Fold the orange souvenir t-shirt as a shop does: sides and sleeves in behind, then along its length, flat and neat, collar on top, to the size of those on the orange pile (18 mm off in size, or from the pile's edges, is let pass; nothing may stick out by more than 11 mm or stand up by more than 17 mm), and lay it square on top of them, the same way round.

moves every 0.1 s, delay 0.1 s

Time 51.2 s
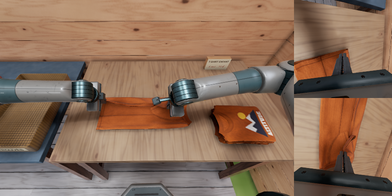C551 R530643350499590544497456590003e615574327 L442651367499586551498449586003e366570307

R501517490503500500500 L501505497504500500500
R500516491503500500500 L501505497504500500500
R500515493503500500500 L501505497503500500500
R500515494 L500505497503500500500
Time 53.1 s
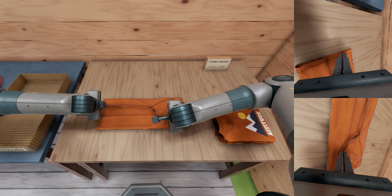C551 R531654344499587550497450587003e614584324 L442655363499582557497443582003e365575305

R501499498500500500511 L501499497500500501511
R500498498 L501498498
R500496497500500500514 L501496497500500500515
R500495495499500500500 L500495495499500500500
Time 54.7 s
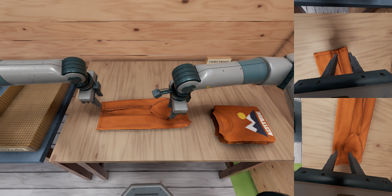C551 R531633340500599514497486599044e616564329 L442634359499597523497477597044e366554310

L502489501
hold
R500499499
hold
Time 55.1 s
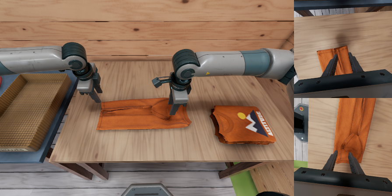C551 R531630341500600509497491600044e616562329 L443631360499599517497483598044e367552311

R500500499500500500500
R496500498499497500500 L500500501500503500500
R492500497499494500500 L500500502499506500500
R488499496500491500500 L499499503499509501500
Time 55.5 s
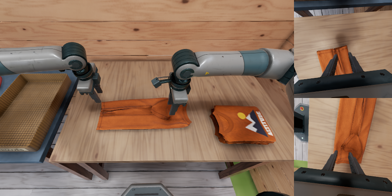C551 R529630340499600508493492599044e614562330 L442632360500599517501483599044e367552311

R486499495500489499500 L499499503499511501500
R484499495500488499500 L499499504499512501500e502497502
R483500495499487499500 L499500504498513501500e503497503
R481500494499486500500 L499500505498514501500e503498503
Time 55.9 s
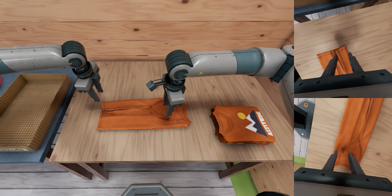C551 R524631339499600508479492597044e609562333 L442632362501599515515485598044e368552312

R480501494499485500500 L500500505498515501500e503500503
R479501494499484500500 L500500505499516501500e503499503
R478501494499484499500e476496510 L499500505499516502500
R476501494499483499500e475498510 L499501504498517502500
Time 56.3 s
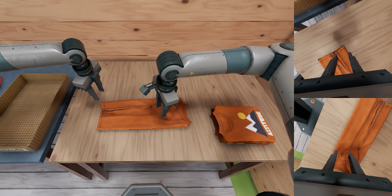C551 R516631337499600506460494592044e602562336 L442632364502599512535488593044e368551312

R475501494499482499500e475500509 L499501505498518502500
R474502494499482499500e472501509 L499502504498518501500
R473502493499481500500 L499502505498519501500
R471502494499480500500 L499502504498519502500
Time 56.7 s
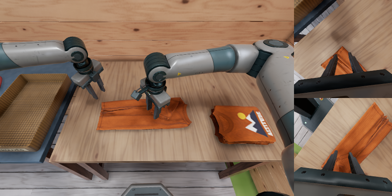C551 R506632335499600504440496580044e591561339 L441633366503600509555491583044e370551313

R470502494499480500500 L499501504497520502500
R470503495499480499500 L500502503497520502500
R470503495499480499500 L500503503498521502500
R469503495499479499500 L500503502498521502500
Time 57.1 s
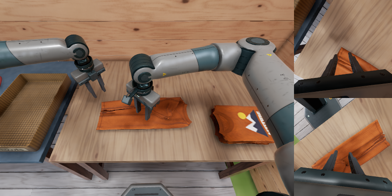C551 R495633334499600502422498562044e580561342 L441634368502600505575495566044e372551315

R468503495499479500500 L500503501498521502503
R468503496499479500500 L500503501497521502500
R469504497499480500500 L500503500498520502500
R469504497499482500500 L500503500498517501500e506500505
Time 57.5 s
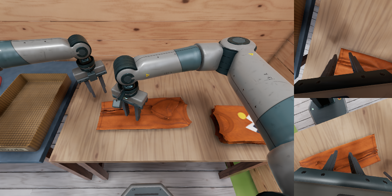C551 R483634333500600500408500539044e567562343 L441636369501600501590499544047e374552317

R468504497500486500500 L500503499499514501500
R468504497500489500500 L500503499500511500500
R469505498500490500500 L501504499500510500500
R469506498500491500500 L500504499500509500500
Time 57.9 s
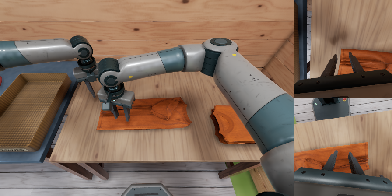C551 R471637332500600500403501524044e555563343 L440638368500600500596500529047e375552317

R470506498501492501500 L501504499500508500500
R471506498501492501500 L501505499500508500500
R472506498501492501500 L501505498500508500500
R472506498500492500500 L501505498501507500500
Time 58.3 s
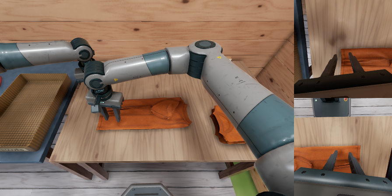C551 R460639332500600500401500513044e544564341 L440640368500600500598500519047e375553318

R473506498500493500500 L501504498501507500500
R475505498500494500500 L500504497500506500500
R477505498501494501500 L500504497500506500500
R479505498501494501500 L501504498500506500500
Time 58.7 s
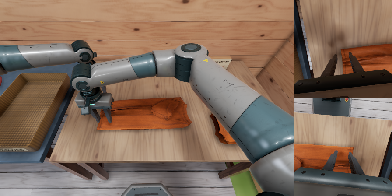C551 R451642331501600500400501505044e535566339 L440642368500600500599500511047e375554317

R480505498501494501500 L501504498500506500500
R482504499500495500500 L501504498500505500500
R484503498500496500500 L501503497500504500500
R490502498
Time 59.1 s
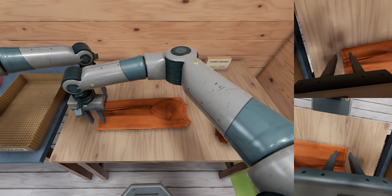C551 R444644331501600500400501498044e528567337 L440644367501600500600499504047e375555317

hold
L501499499
hold
hold
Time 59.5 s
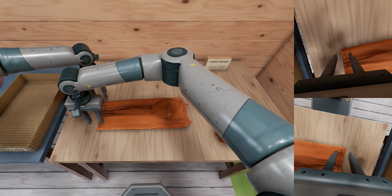C551 R442644331500600500400500497044e526567336 L440644367501600500600499503047e375555317

hold
hold
R501498499
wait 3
R501504499 L502503499
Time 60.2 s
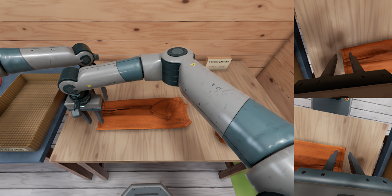C551 R442644331500600500400500497044e527567336 L440644367501600500600499503047e375555317

R501509499500500499500 L502508499500500499500
R501514499500500497500 L503514499500500497500
R501516499500500496500 L503516500501500496500
R501517498501500496500 L502517499501500496500e499511498
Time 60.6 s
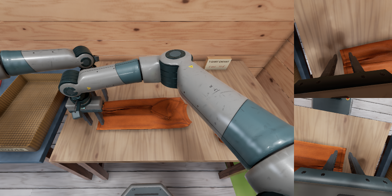C551 R442648331503600500400503497044e524569335 L441648367503600500600497503047e374558317

R501516498501500496500 L502516500501500496500e499509498
R502515498500500496500 L502515499500500496500
R501514499500500497500 L502514499500500497500
R501511500 L501511499
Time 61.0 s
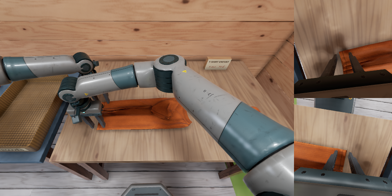C551 R443655331508600500400508497044e521572333 L441655368508600500600492503047e374562316

R501509499 L501510499
R501508499 L501507499
R501506499 L502505499
R501504499 L501503500
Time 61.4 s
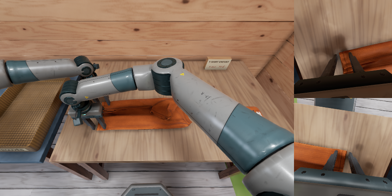C551 R443658331509600500400509498044e520574332 L441658367509600500600491503047e374564316

R501502499 L501503499
R501502499500500500503
R501502499500500500497 L501502499500500500494
R501502499 L502502499
